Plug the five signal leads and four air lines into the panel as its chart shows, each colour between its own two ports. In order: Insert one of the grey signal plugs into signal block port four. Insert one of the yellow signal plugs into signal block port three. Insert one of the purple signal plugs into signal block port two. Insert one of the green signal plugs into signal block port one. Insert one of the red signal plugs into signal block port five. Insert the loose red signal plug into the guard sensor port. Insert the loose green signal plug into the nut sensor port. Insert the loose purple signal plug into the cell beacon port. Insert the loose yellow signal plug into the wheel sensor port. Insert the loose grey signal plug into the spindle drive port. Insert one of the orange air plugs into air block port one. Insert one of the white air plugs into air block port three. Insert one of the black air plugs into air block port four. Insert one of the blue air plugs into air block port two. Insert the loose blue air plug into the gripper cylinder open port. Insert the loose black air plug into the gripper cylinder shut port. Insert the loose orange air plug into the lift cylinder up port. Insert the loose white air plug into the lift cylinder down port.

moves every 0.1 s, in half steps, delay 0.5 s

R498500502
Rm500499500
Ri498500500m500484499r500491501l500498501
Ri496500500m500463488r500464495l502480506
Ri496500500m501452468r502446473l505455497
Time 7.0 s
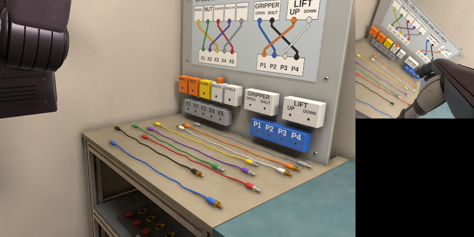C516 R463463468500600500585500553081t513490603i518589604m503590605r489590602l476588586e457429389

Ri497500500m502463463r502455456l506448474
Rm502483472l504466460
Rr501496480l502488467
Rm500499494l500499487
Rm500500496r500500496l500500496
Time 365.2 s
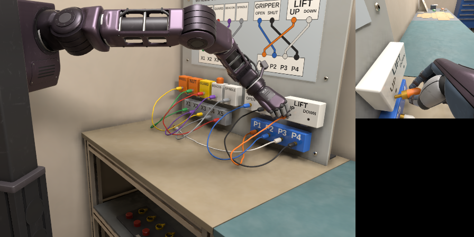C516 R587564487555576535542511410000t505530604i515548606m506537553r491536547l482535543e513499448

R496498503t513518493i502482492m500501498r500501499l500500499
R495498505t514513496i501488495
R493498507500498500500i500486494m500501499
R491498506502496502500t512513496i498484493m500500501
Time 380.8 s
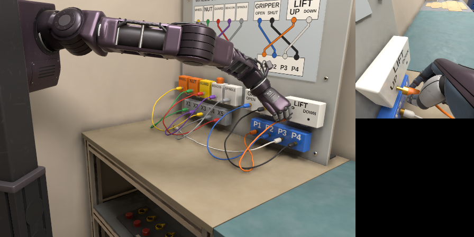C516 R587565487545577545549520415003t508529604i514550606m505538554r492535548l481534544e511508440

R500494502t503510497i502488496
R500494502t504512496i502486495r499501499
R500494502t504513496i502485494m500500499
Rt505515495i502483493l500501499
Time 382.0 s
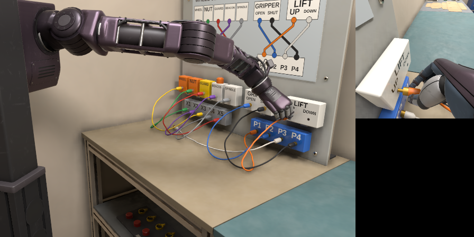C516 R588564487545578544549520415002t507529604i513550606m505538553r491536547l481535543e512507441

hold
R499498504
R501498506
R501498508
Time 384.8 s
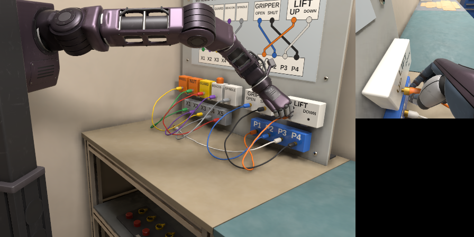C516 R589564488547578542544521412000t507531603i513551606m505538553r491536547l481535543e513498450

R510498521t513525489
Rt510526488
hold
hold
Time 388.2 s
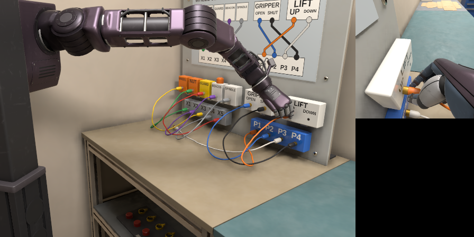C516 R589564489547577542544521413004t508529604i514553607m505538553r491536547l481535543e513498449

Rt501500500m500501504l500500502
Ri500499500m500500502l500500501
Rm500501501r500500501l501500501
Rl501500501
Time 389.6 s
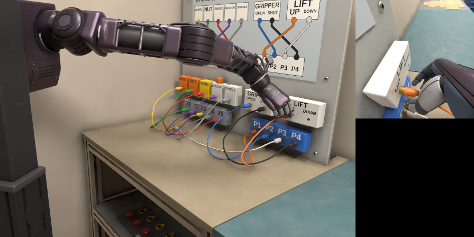C516 R586560487546575547548523416017t512519604i513560605m505537562r491534555l482533549e509517434

R434470550506436491500
R432482553505434491500
R430496553499434492500
R430508551494436491500
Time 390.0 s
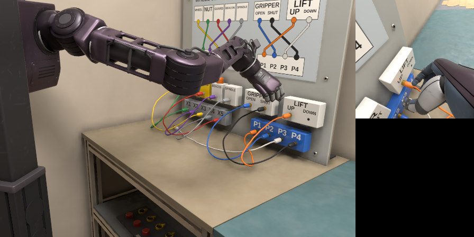C516 R574546491534568565572526435017t512519604i513560605m505537562r491534555l482533549e502524424

R427524547486436490500
R426540544480438489500
R425558538472442489500
R428574531465448488500
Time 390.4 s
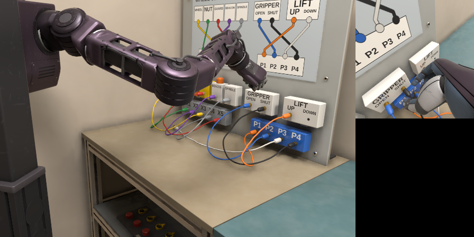C516 R560541502506564577593523473017t512519604i513560605m505537562r491534555l482533549e499528420

R433592522459454485500
R440604515454460482500e519484527
R449614509452466480500
R458620505452472480500
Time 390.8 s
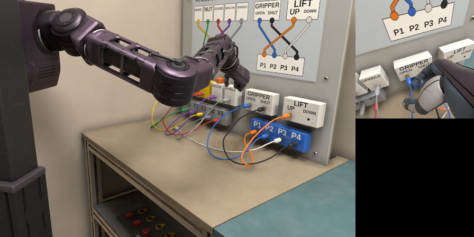C516 R545547510480572566598516512017t512519604i513560605m505537562r491534555l482533549e500526420

R474608505463482484500
R491590504478490490500e541420582
R500556502489496494500e531420572
R500526498e514454542
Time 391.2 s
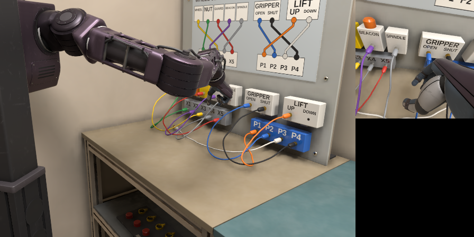C516 R532567513473590534592513538017t512519604i513560605m505537562r491534555l482533549e504522425

Re504488511
hold
hold
R500516500e508462543
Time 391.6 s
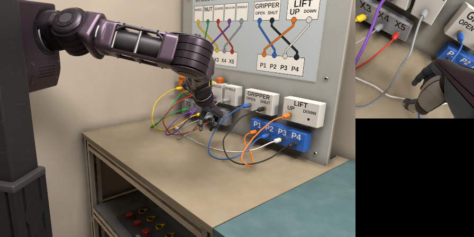C516 R529587513480597510588513545017t512519604i513560605m505537562r491534555l482533549e511508440

R498534502502500500500
R496542503
R496538501
R496522499e499498527
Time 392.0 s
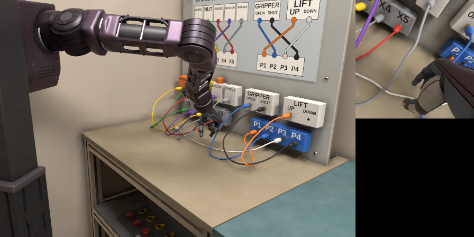C516 R529589513480598509588514545017t512519604i513560605m505537562r491534555l482533549e512506442

R491508495e500496512
R482500489e499498494
R472500481e497498484
R467500475498500500500
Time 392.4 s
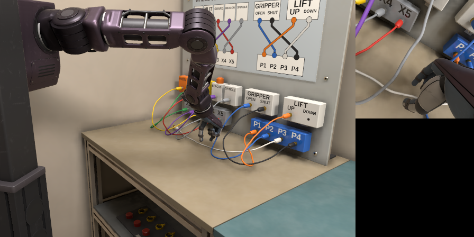C516 R529596513480598510588513545017t512519604i513560605m505537562r491534555l482533549e513501453

R465498472496502501500
R462498470494504501500i500499500
R462500470494504499500e496512468
R463500472
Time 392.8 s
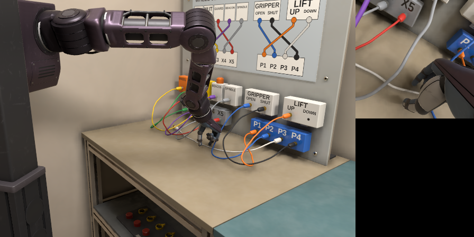C516 R527598512481598510588513545017t512519604i513560605m505537562r491534555l482533549e513500453

R463500474496504499500e501494494
R461498474496504499500
R465500474494504499500
R477500484
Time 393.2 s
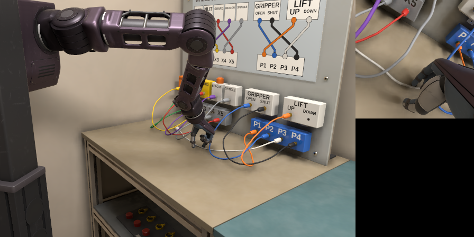C516 R520598506481598508589514543017t512519604i513560605m505537562r491534555l482533549e513503446

hold
R496500499
hold
Ri500498499
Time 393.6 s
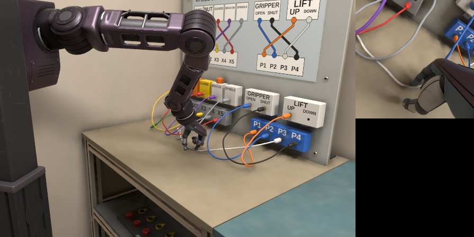C516 R513597501482598505590514541017t512519604i513560606m505537562r491534555l482533549e513501445

hold
Ri500497499
Ri500498500
hold
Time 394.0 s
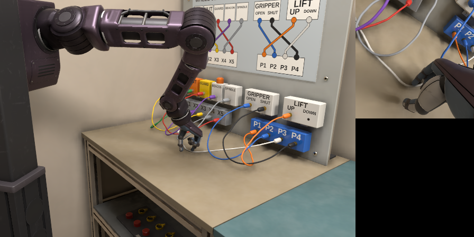C516 R511597499482598504590515540017t512519604i513561606m505537562r491534555l482533549e513500446

R498498500
R495498497
R491500495
R489500494i500499500
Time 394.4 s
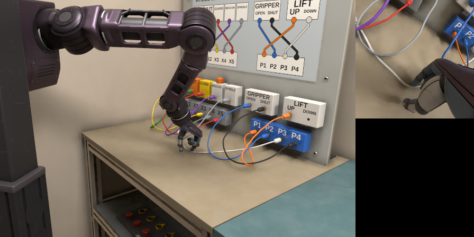C516 R511598499482598504590515540016t512519604i513559605m505537562r491534555l482533549e513500445

R486500492i500500501
R486500492
R488500492i500499500
R488502490
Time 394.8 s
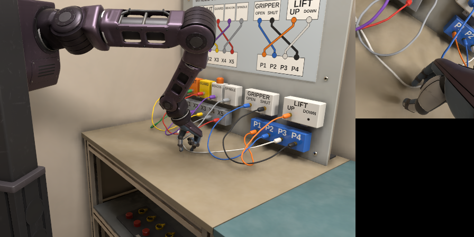C516 R511597499482598504590515540016t512519604i513559605m505537562r491534555l482533549e513500446

R486502490i500497499
R486502492i500496499
R486502492i500495499
R486502490i501493499
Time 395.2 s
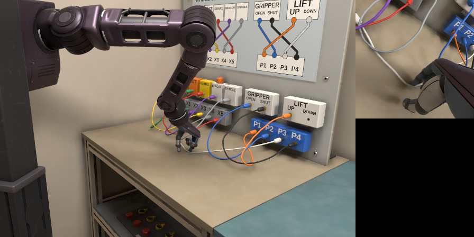C516 R509597497482598504590515540018t512519604i512562606m505537562r491534555l482533549e513499446

R498500502500500500500i501492499
Ri502491499
Ri501492499
Ri501495499
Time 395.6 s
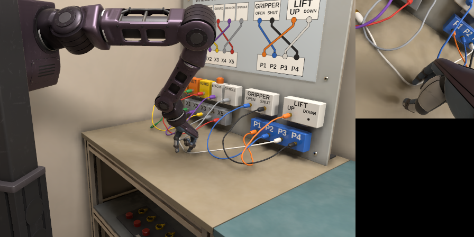C516 R507597496482598504590514540019t512519604i512564606m505537562r491534555l482533549e513499446

hold
Ri500497499
Ri500499500
hold
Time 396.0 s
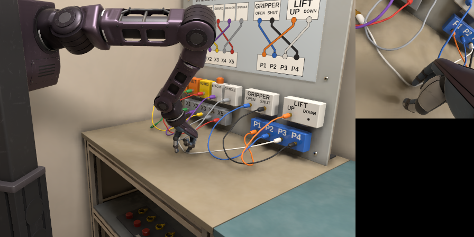C516 R507597496483598505591514540016t512519604i513558605m505537562r491534555l482533549e513499446

Ri500500501
Ri500501500
R499502494498500502500i500501500e500486514
R500502478e500472522
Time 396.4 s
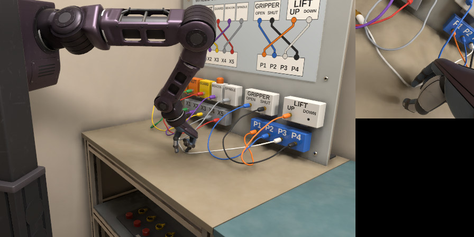C516 R507597496482598505591514540015t512519604i513556604m505537562r491534555l482533549e513499446

R503502459496502501500i500502500
R505502448496504499500i499502501
R505502446496504501500i499502501
R505502446496502501500i499503501
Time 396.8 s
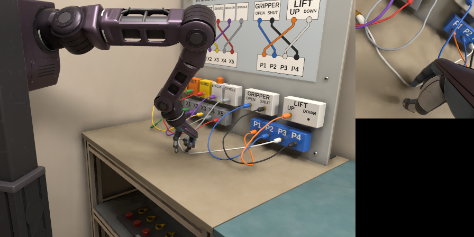C516 R507597496482598504590514540015t512519604i513557605m505537562r491534555l482533549e513498447

R507504446496502501500
R507504446494504499500
R508504444i499503500
R511504445494504501500i498504500e497490482
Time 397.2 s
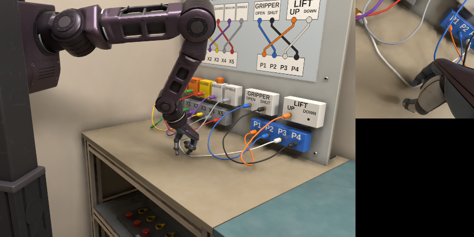C516 R508597488482598503591515539016t512519604i513558605m505537562r491534555l482533549e512492449

R513504447496504501500e496494478
R515504449496504501500e496494478
R515504449494502499500i499504501e496492476
R517504448494502499500i499505501e494498479
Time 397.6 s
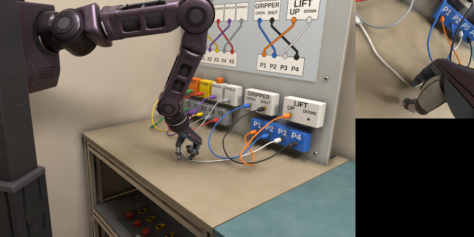C516 R510597478482598501592516537016t512519604i513558605m505537562r491534555l482533549e512488449

R517504448496504499500e496494478
R517504448496504501500e496494478
R517502456498502498500i499506501e494502477
R515500481506502489500e496508476
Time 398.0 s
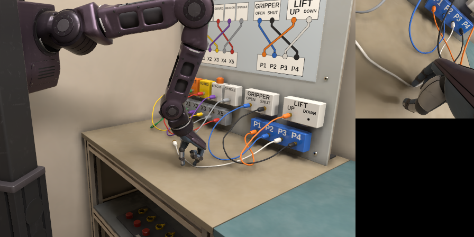C516 R513597467482598499592517534016t512519604i512558605m505537562r491534555l482533549e511486445

R514494508513502479500e498514480
R512486522516502477500
R507476525513500481500i500499500
R504458524508500488500i500496500
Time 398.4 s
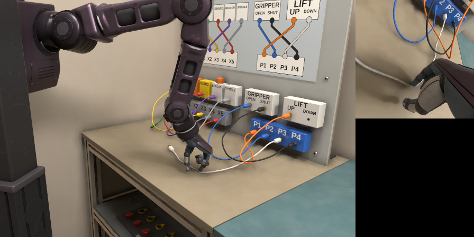C516 R516597458483598497593517532016t512519604i513559605m505537562r491534555l482533549e510485440

R502442520i501496500e484452489
R499434518e475440476
R499442516e473448474
R500464510e483470483
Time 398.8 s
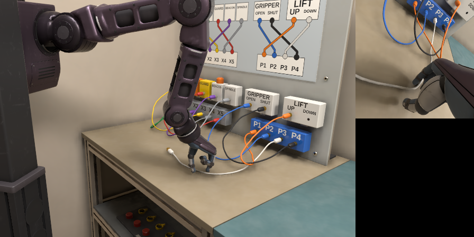C516 R520596459495600505595503532019t512519604i512564606m505537562r491534555l482533549e509486438

hold
hold
hold
hold
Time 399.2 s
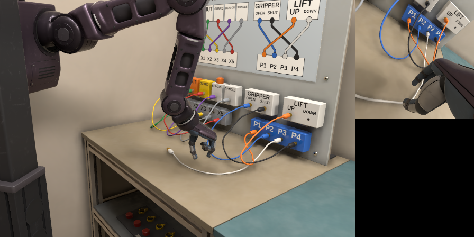C516 R520584463499600507595499532017t512519604i513560606m505537562r491534555l482533549e505476434

R496500501
R497496509498498500500
R497488531492496499500
R498482559486490499500
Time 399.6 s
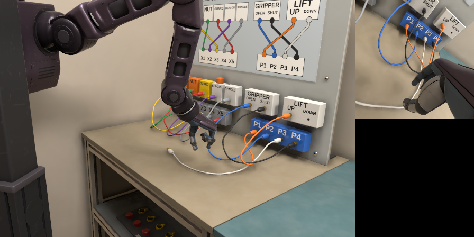C516 R520581463499600507595499532017t512519604i513560606m505537562r491534555l482533549e504475433

R496484594475484496500
R493488619467480498500e522512575
R486496628467478500500e525530581
R482500629472478501500
R475504624482480503500e525566548
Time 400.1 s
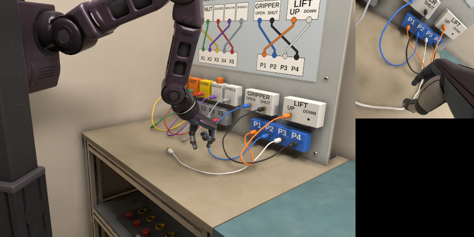C516 R520580467499600504594500534017t512519604i513560606m505537562r491534555l482533549e505473436

R471506609495482507500
R465512565519492515500
R461514521542500519500e503532447
R462514480554508519500e495498438
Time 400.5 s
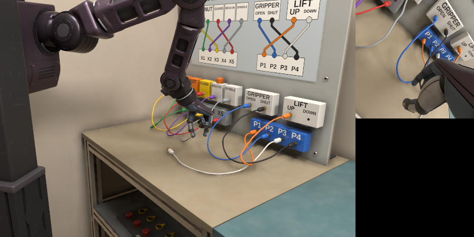C516 R519579489501599483589507546017t512519604i513560606m505537562r491534555l482533549e509479451

R467512453554512519500
R472512434554516519500
R475514427552518519500
R479514439541514515500
